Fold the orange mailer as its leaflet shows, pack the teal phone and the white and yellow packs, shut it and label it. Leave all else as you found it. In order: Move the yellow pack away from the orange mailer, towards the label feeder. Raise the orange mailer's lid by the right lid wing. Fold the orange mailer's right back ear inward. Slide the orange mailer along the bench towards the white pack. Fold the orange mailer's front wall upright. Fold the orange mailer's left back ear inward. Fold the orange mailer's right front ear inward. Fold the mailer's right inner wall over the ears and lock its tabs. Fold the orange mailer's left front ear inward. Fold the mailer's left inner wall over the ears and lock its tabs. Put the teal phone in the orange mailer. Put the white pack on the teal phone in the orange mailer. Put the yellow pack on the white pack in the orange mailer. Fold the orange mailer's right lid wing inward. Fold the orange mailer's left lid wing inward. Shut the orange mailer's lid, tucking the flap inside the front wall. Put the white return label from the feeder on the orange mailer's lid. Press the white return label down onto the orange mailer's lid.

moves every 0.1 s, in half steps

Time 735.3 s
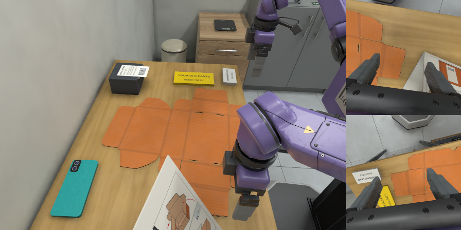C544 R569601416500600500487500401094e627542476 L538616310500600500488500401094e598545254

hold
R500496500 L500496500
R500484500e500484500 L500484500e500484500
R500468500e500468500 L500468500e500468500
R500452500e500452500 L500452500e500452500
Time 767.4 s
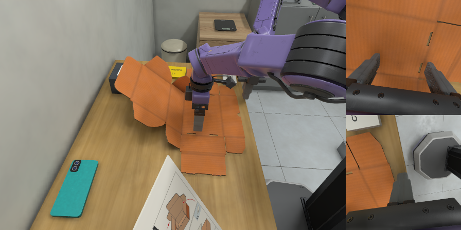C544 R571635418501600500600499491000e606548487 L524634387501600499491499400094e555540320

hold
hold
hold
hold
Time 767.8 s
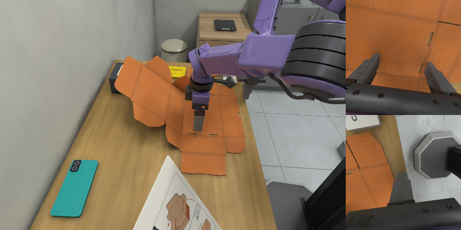C544 R571635418501600500600499491000e606548487 L524634387501600500491500400094e555540320

R502500498
R504498498
hold
hold
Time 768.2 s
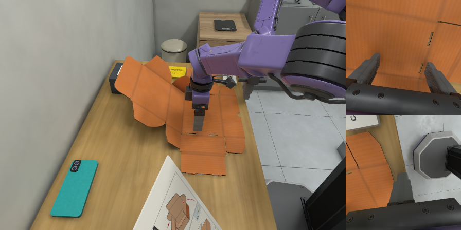C544 R571635418501600500600499491000e606548487 L524634387501600500491500400094e555540320

hold
R490502496500498500500 L498516518500498500500
R482506494500494502500 L496530532500496502500
R482520496 L498536530
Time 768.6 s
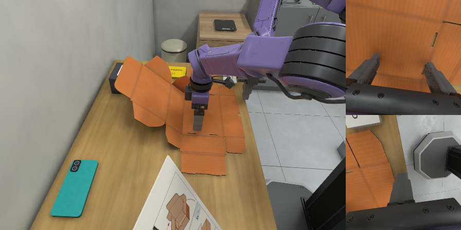C544 R570635417500600500600500492000e605547486 L524637390500600500492500400094e555542323

R490530500 L498532516
R498532500500500500500 L500526504
R496524500 L500520500
R488514500 L500518498500500500500
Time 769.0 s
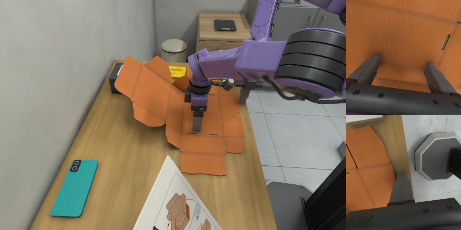C544 R569640417500600500600500493000e602549485 L523640392499600500493500400094e555545326

R480506502
R482502502
R488502500
R492496500
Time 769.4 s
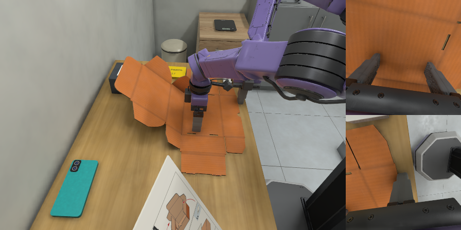C544 R567641417500600500600500493000e601550484 L523640392499600500493500400094e555545326

R490490500
R488482500 Le498510496
R486474500
R482468500494500502500e518496512
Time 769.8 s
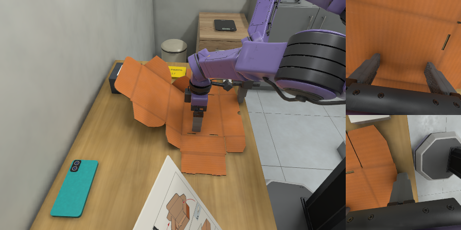C544 R566638418501600500600499493000e602548484 L523640392499600500493500400094e555546325

R480466498488500502500
R474462500480500504500
R472462502476500502500 L502518498
R468464504472500502500
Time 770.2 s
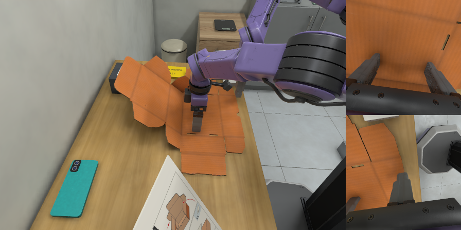C544 R563632417499600490600500493000e607548488 L523640392500600500493500400094e555546325

R464466502472500502500
R454476490472502510500
R442486480474504516500
R430498482482504514500
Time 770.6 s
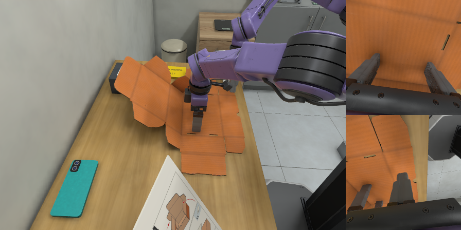C544 R555627416494596473600504492000e612550490 L523640392499600500493500400094e555546325

R424504494
R428518502e458512478
R438528504
R454532502
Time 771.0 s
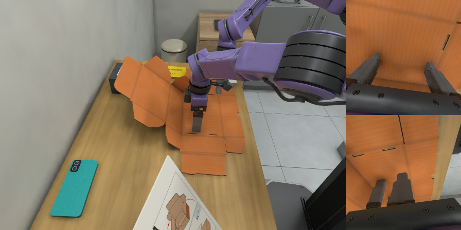C544 R543629416491595470599507491000e606552487 L523640392500600500493500400094e555545325

R468528502500500500500 L502514498
L498492498
R492508502 L492470492500500500460
L474454460504500502460e494472448
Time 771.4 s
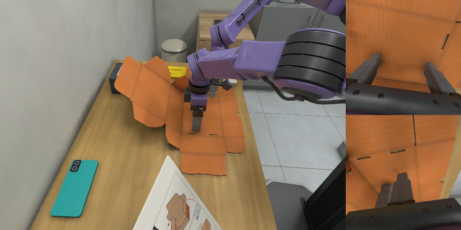C544 R539633416491595470599506491000e603553486 L523639391500600500493500400080e555544325

L458450424510498506460
L446460394514498510460
L443468384518498512460
L443480384518498512485e505480370
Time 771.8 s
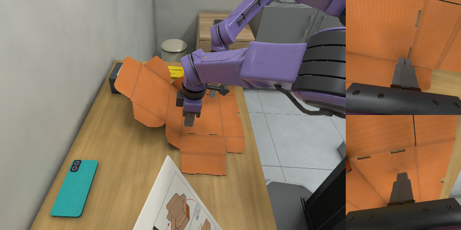C544 R539633416491595470599507491000e603554486 L514631375494600508494507400000e554537307

L444488386520496512500e509498372
L438500390524496516500e515514376
L434514400528496518500e520528386
L434536444536496524500
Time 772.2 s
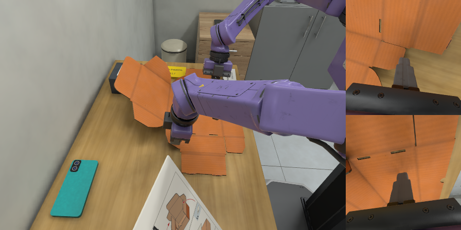C544 R539633416491595470599507491000e603554486 L503630356485596522495522403000e556538284

L440548490540494528500
L462540514530494522500
L482520514
hold
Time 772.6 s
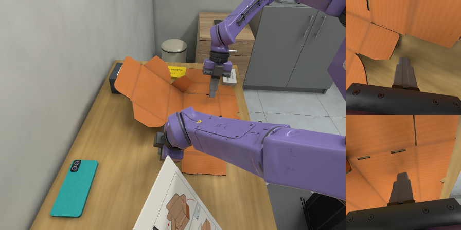C544 R539633416491595470599507491000e603554486 L495637355472588539494539408000e557545278

hold
hold
R522500512 L500480498
R542500526502500500500 L506462500498502498540
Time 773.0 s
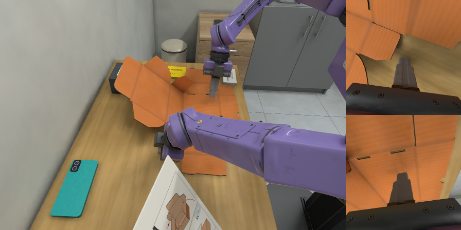C544 R539633416491595470599507491000e604554486 L495636355472588539494539408000e557545278

R562498534504500500500 L536454512490502494540
R568494528506500498500 L568462532480504486540e502450528
R570494516512498496500 L582480554474504482540e492454560
R568496502516498494500 L576498572470504480539e484470588
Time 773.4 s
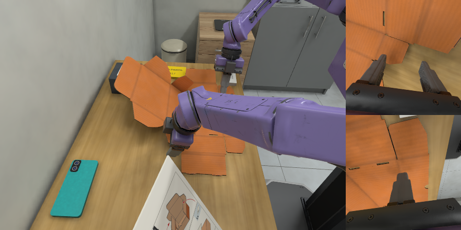C544 R551632421491596473599507491000e613553491 L504629359478592531494531405080e557537282

R568502492524498492500 L564514586470502480500e478490610
R568508486528498490500 L554520592472502480500
R566518482534498490500 L552524596474504480500
R558528482534498490500 L550524596474504482500
